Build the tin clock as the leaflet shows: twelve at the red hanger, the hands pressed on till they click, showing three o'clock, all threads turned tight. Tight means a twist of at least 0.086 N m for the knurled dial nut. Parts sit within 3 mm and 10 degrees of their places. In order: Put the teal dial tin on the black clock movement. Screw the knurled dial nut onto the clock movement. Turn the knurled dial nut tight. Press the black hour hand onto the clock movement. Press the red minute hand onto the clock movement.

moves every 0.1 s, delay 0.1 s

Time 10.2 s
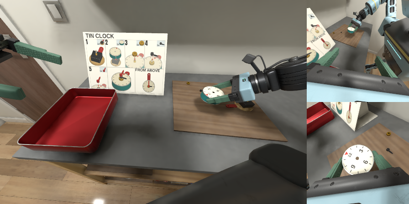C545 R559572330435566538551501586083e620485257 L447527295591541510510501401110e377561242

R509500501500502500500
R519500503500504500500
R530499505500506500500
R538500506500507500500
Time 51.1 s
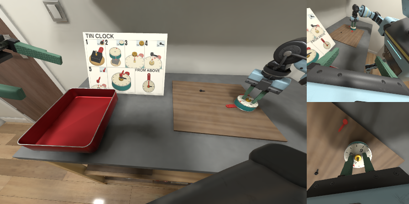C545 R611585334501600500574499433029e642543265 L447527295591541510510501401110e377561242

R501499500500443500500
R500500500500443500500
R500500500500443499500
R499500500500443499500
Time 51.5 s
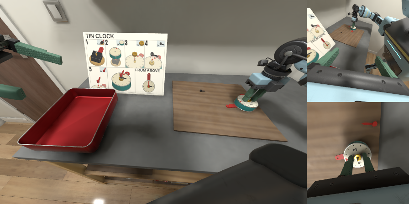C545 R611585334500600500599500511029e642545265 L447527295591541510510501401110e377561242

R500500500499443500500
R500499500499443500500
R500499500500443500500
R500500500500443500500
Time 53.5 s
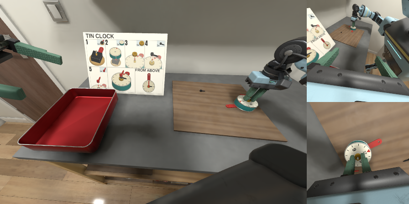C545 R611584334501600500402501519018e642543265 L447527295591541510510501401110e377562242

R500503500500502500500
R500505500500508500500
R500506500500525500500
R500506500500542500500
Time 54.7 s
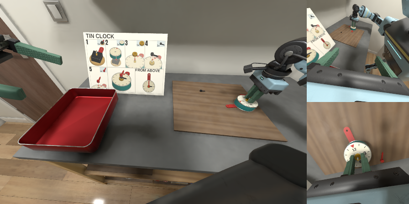C545 R611585335500600501522499597018e642546265 L447527295591541510510501401110e377562242

R500506500499553500500
R500506500500553500500
R500506500500553501500
R500506500500552501500
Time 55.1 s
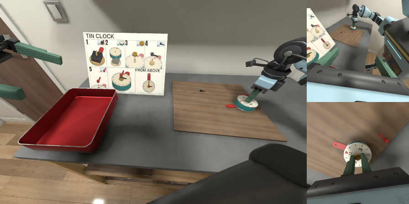C545 R611585335501600501585499553018e642544265 L447527295591541510510501401110e377562242

R500506500500552501500
R500506500499553500500
R500506501499553500500
R500505500499553500500
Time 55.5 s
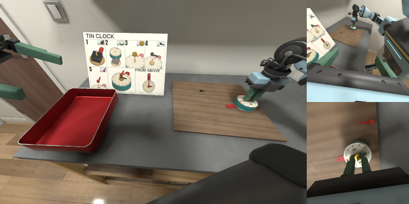C545 R611585335501600500598499479018e642545265 L447527295591541510510501401110e377562242

R501505500500553501500e501504501
R501505500500553501500e500506500
R500505500500553500500e500503499
R500505500500553500500e500503500
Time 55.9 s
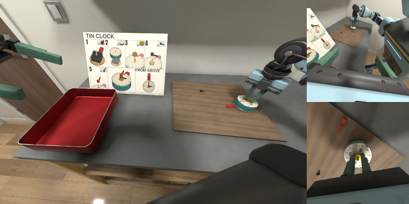C545 R611585334501600500555500417018e642543265 L447527295591541510510501401110e377561242

R500505500500552501500e501503500
R501505500500552501500e500503500
R501505500499553501500e500502499
R501505500499550500500e500502500
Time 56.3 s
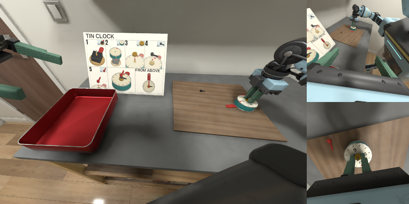C545 R611585335501600501481501402018e642544265 L447527295591541510510501401110e377561242

R500505500500531500500
R500505500500512500500
hold
hold
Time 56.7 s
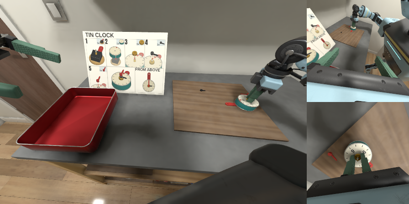C545 R611584334501600501447501415018e642543265 L447526295591541510510501401110e377561243

R500503500
R500502500
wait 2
R501502500499500500515
hold
R500501500
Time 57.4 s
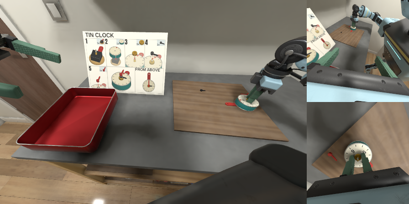C545 R611584334501600500447500415029e642542265 L447526295591541510510501401110e377561242

hold
R499494500
R499485501500498501500
R492480505500495501500
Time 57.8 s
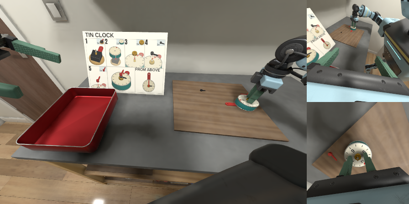C545 R611583334501600500447500415033e642541265 L447526295591541510510501401110e377561242

R481482513500491500500
R470486520500488500500
R458491527500485500500
R450497532500482500500
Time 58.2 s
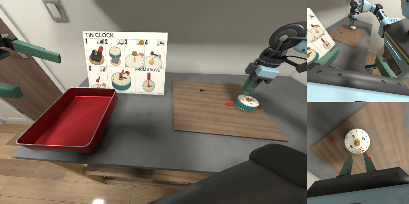C545 R602576341500600499460499408033e636521270 L447526295591541510510501401110e377561243

R447503535500480501500
R448507534500480501500e458488540
R455511529501483501500
R464513523501487501500
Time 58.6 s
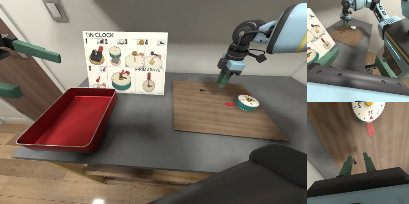C545 R580577355500600498487499401033e618508287 L447526295591541510510501401110e377561242

R474511517501490501500
R481508513500492500500
R487505509500495500500
R492503505501497501500
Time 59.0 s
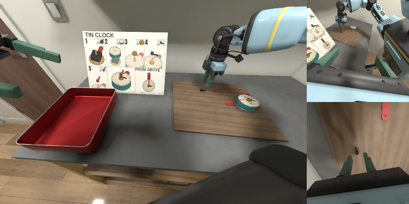C545 R569582362500600498501498400033e607508296 L447526295591541510510501401110e377561242

R497501502
R500501500500499500500
hold
hold
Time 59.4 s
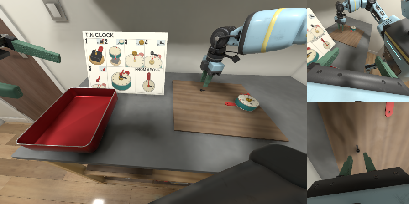C545 R567582363500600499503499400033e605509298 L447526295591541510510501401110e377561242

R500500500
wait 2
R501510500500501500493
R502519500
R502522500
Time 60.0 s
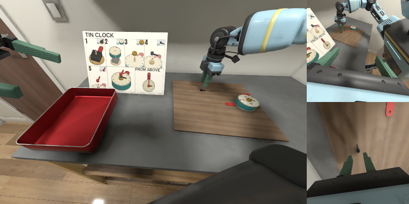C545 R568584363500600499503499400026e605509298 L447526295591541510510501401110e377561243

R501517500
R501512499
R501508499
hold
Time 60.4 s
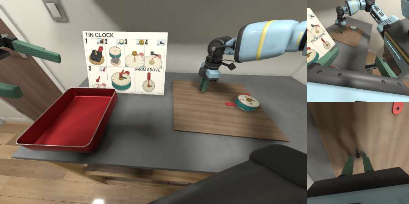C545 R568591362500600499503499400026e605512299 L447526295591541510510501401110e377561242

hold
hold
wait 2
R500500500501500500473
hold
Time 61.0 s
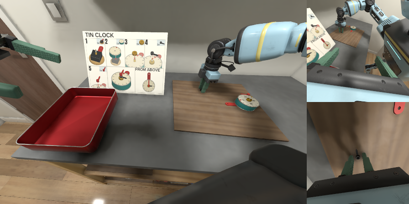C545 R568592362499600499503499400026e605512299 L447526295591541510510501401110e377561242

hold
hold
hold
hold
R502491499500496500500
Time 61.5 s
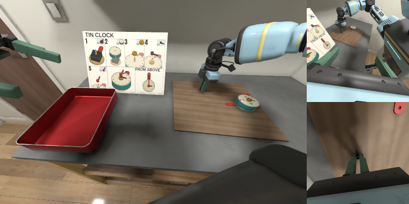C545 R568592362499600500503500400012e605512299 L447526295591541510510501401110e377561242

R505481497500491499500
R510473493500484500500e514495488
R517471488500477500500e521497484
R526477482500472500500e528501479
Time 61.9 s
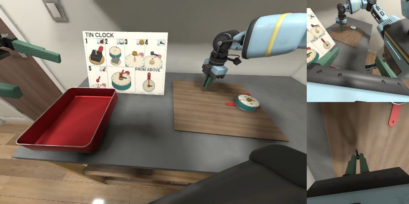C545 R572584360500600500520500402012e608510296 L447526295591541510510501401110e377561242

R532484479500469499500e532506476
R535489477499468499500e533511474
R535489477500467500500e532514473
R536491477500467500500e531519473
